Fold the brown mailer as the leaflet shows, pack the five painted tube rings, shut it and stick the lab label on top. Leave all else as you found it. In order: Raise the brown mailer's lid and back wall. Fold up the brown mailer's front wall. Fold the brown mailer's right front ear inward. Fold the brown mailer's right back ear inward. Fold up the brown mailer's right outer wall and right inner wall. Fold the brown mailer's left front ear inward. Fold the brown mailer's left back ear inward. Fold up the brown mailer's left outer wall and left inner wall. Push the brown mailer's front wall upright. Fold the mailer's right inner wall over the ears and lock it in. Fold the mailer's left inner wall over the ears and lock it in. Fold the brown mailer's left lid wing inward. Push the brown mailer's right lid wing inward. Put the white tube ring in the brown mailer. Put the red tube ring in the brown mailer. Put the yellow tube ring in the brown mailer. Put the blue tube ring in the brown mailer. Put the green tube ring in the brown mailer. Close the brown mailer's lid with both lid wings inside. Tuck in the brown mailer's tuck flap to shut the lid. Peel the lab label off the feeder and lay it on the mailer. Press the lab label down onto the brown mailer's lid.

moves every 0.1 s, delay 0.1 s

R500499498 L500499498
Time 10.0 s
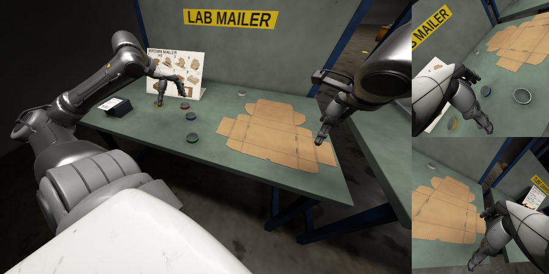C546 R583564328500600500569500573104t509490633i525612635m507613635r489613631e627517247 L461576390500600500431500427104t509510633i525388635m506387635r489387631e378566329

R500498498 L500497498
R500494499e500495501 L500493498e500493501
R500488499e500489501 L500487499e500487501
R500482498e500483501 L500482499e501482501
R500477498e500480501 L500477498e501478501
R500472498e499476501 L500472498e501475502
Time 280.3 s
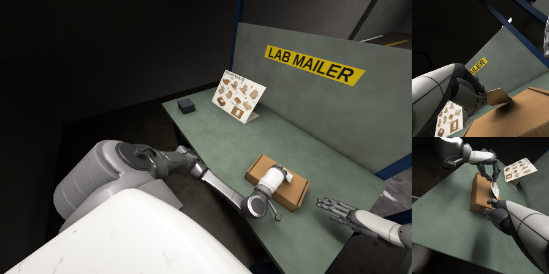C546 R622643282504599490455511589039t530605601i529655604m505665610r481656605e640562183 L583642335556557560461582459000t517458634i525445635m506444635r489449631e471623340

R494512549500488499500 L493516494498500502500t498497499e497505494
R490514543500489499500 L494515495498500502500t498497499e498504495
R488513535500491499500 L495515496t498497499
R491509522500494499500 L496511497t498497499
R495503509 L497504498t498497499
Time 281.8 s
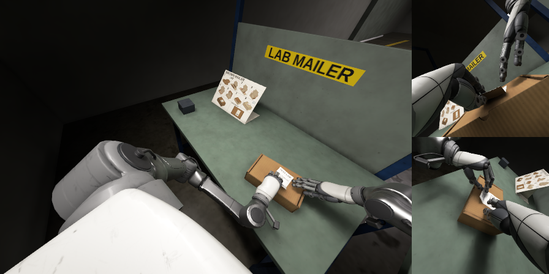C546 R615651306507599490440512579039t530605601i529655604m505665610r481656605e639572209 L581650332550560562462580453000t517458634i525445635m506444635r489449631e472628333

R486503513 L500499499t498497499
R488502511 L499499499500498500500t498497499
R492501506 L499499500t498497499
Lt498497499
Lt498497499
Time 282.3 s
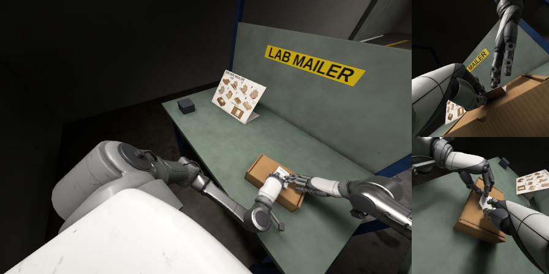C546 R611652310507599490440512579039t530605601i529655604m505665610r481656605e637574214 L581650332547560565465580451000t517458634i525445635m506444635r489449631e474629330

Lt498497499
Lt498497499
Lt498497499
R499502500 Lt498497499
R499508499 Lt498497499
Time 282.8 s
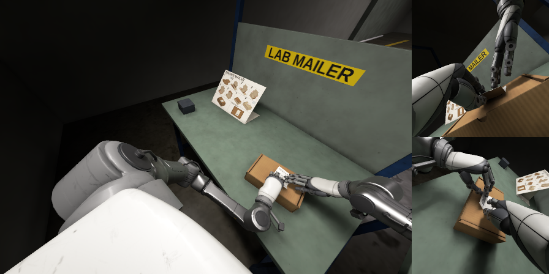C546 R611653310507599490440512579039t530605601i529655604m505665610r481656605e637575214 L581650332547560565465580451000t517458634i525445635m506444635r489449631e474629330

R499512499 Lt498497499
R499514498 Lt498497499
R499513499 Lt498497499
R499514498 Lt498497499
R499513498i500500501 Lt498497499
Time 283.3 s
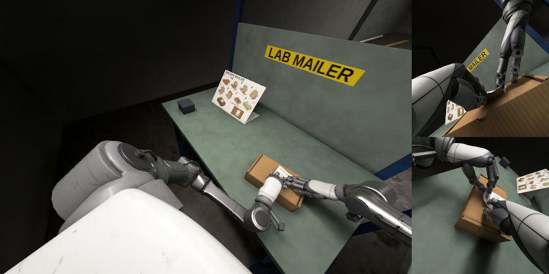C546 R611659311506600493440510580042t530605601i529655604m505669605r481657605e636579214 L581650332547560565465580451000t517458634i525445635m506444635r489449631e474629331

Rm499496505 Lt498497499
Lt498496499
R498506500i500499501m499493509 Lt498496499
Rm499492510r500497503 Lt498497499
Rm499491511 Lt499498500i500501500
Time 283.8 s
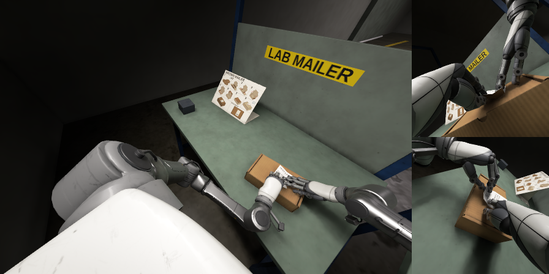C546 R612660311505600495440507580042t530605601i528657603m505670604r481658604e636580213 L582650332547560565465580451000t517459634i525445635m506444635r489449631e474629331

Ri501498502m499492510r500497503 Lt500501500i500499500m500499500
Ri501497503m499491510 Lr500499500
Rm499491511r500497503 Li500499500
Rm499490512r501497504 Lt500501500i500498500m500499500r500498500
Rm499489512 Lt500502500i500498500m500498500r500498500
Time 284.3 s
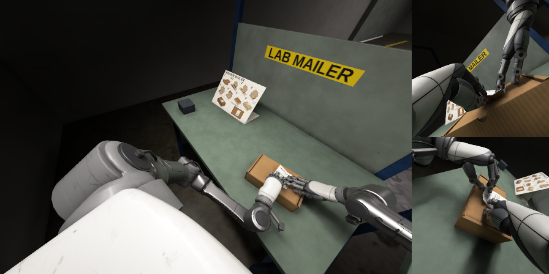C546 R612660311505600496440506580041t530605601i529655604m505669606r481656605e636580213 L582650332547560565465580451000t517460634i525443635m506443635r489447631e474629331

Ri501498503 Lt499506500i500494500m500494500r500494500
Rm499489513 Lt498511499i500490500m500489500r500488500
Rm498488513 Lt498515499i500487500m500487500r500483501
Ri500499501m498487514 Lt497517499i500487500m500487500r500483500
Rm498488513 Lt497519499i500488500m500489500
